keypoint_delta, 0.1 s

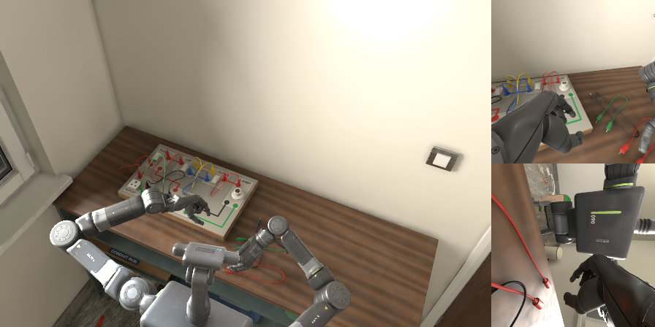R -27 1458 851, -74 65 14, -28 -11 -95, 11, tips 15 28 124, 15 66 125, 6 44 75, -10 40 66, -22 39 60. L -132 1397 1008, 57 77 -29, -45 0 -89, 18, tips 15 -24 124, 15 -69 125, 6 -43 75, -10 -41 66, -21 -39 59. Base. Camera 2364, 1 74 68, 100 -2 0

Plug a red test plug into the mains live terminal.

R501523502495497495497497494t500500500i499500500m500500500r500500500l500500500 L500500500502500504498500496t500500500i500500500m500500500r500500500l500500500 B500500500
